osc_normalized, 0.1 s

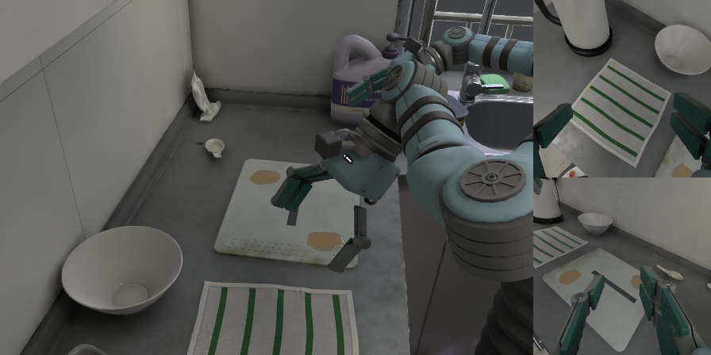R 553 123 197, 22 89 -40, 97 -16 16, 48. L 283 495 217, 13 57 -81, 99 -14 6, 120. Camera -118 853 680, 67 -48 -57, -58 -81 1

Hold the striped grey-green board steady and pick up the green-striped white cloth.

[0.003, -0.003, -0.051, 0.000, 0.000, 0.000, 0.19, -0.002, -0.003, -0.047, 0.000, 0.000, 0.000, -1.00]
